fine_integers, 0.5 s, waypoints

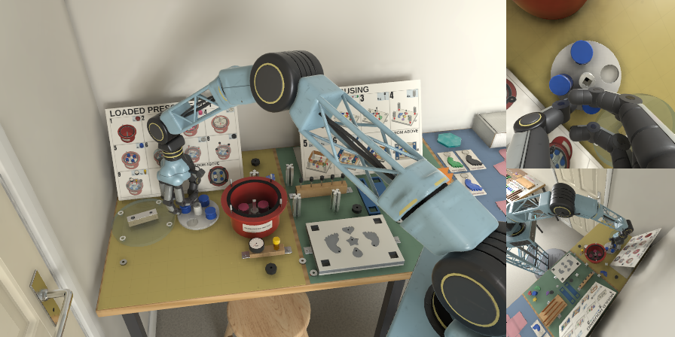R 876 -157 35, -10 6 -99, 1 100 6, 45, tips 0 -35 176, 30 -20 143, 0 33 178, -30 -20 143. Camera 137 536 974, 43 -64 -64, -85 -53 -4
87615,-15699,3529,-83,-30449,-876,4508,0,-3536,17601,3034,-2045,14326,0,3302,17779,-3034,-2048,14305

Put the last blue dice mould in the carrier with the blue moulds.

87568,-15703,10851,-149,-30465,-876,4436,0,-3577,17626,3034,-2029,14259,0,3267,17782,-3034,-2071,14264
